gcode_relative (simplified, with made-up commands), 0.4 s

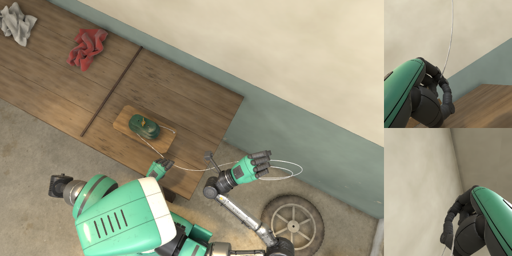R 405 -284 674, 76 -65 -5, 3 -4 100, 0, tips 17 40 106, 19 50 107, 6 45 63, -10 43 56, -22 42 51. L 369 61 74, 83 -25 -49, -47 14 -87, 0, tips 17 -43 107, 19 -51 108, 7 -45 63, -10 -43 56, -22 -42 51. Base. Camera -7 -182 1776, 32 13 -94, 46 -89 3

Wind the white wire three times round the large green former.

T1 G91 G1 X11.9 Y5.4 Z-11.6 A-0.3 B-0.5 C0.0 S0.0
T2 G91 G1 X17.4 Y-59.2 Z-10.5 A0.7 B2.6 C-4.5 S0.0
